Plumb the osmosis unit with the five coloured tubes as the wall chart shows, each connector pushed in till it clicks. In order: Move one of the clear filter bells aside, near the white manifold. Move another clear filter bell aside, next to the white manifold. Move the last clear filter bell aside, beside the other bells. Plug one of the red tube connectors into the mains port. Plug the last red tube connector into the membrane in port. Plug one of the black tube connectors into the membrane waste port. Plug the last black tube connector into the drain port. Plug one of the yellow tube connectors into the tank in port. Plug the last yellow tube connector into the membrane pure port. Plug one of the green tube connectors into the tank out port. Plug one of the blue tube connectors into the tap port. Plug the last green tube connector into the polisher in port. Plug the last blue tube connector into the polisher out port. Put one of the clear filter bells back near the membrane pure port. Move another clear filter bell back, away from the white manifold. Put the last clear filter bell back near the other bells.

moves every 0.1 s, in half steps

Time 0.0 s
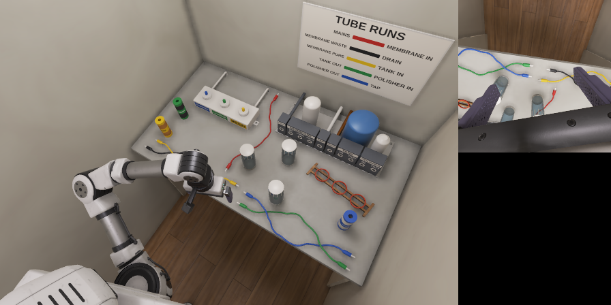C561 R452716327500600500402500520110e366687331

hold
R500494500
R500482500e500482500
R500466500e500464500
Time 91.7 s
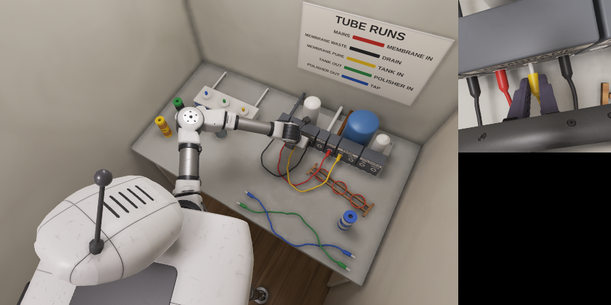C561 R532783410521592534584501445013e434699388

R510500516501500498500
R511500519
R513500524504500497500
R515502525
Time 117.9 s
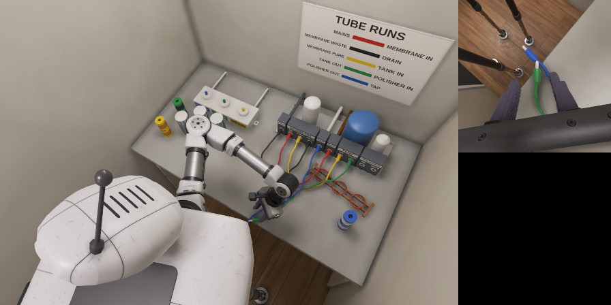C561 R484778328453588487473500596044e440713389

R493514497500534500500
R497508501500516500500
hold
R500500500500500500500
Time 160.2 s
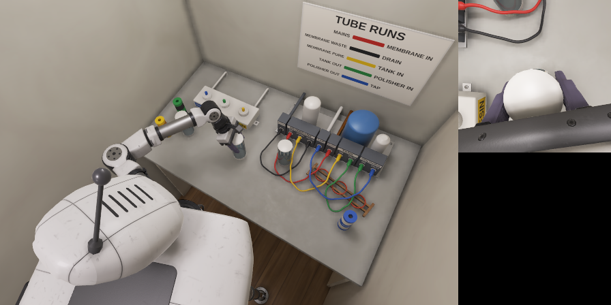C561 R472766399536593489469500405059e372705361

R552500447
R534500465
R517500482
R505500494
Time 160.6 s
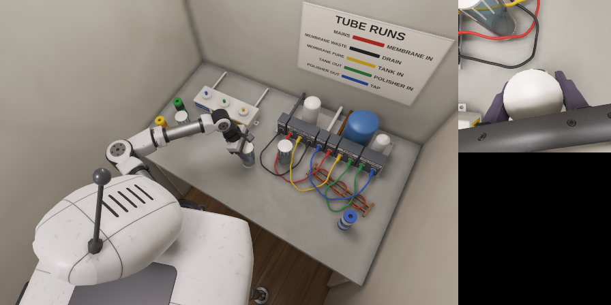C561 R480767390536593488469500405059e375704364

hold
hold
hold
R500510500
R500522500
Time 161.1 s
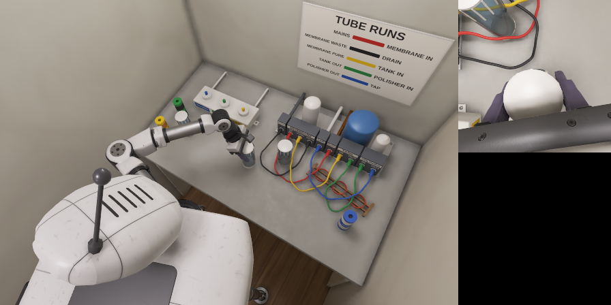C561 R480767390536593488469500405059e375705364

R499528502
R499526502500500500522
R500516500
hold
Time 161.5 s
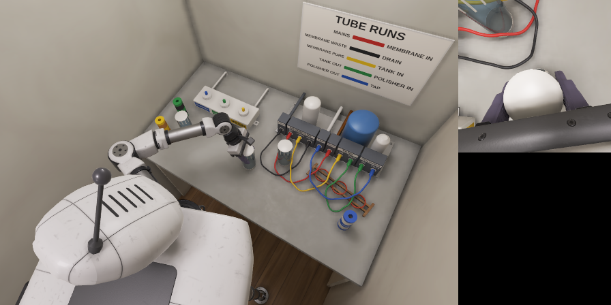C561 R480773391536593488469500405059e375707364

hold
hold
hold
hold
hold
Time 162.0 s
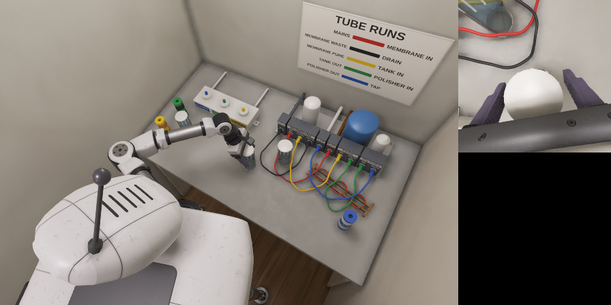C561 R480772391536593488469500405081e375707364

R500496500
R502484501
R500466500
R500444500
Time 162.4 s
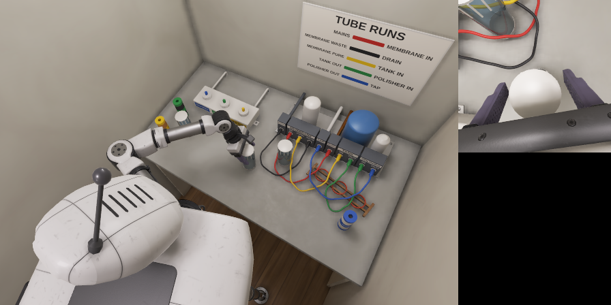C561 R480767391536593488469500405081e375705364

R500430500
R500438500
R500456500
R500476500
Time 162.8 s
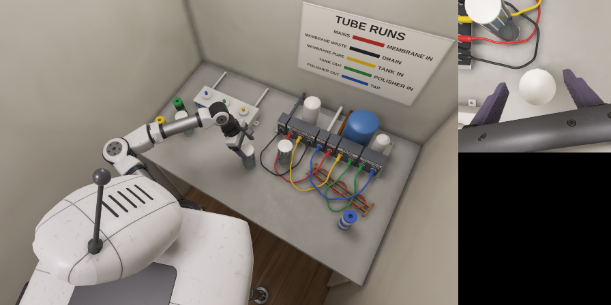C561 R480756391536593488469500405081e375700363

hold
hold
hold
R487500509
R471500519500502500500
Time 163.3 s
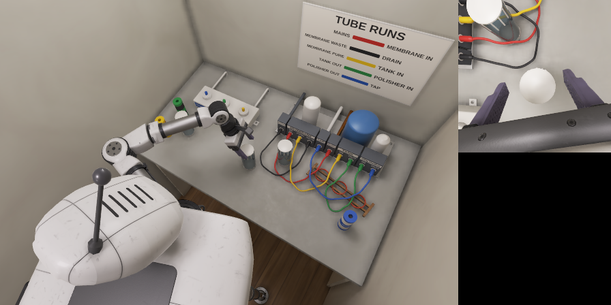C561 R479755391536593488469500405081e375699362

R449502533500506500500
R432502545500508500500
R416502556500508500500
R408502558500510500500
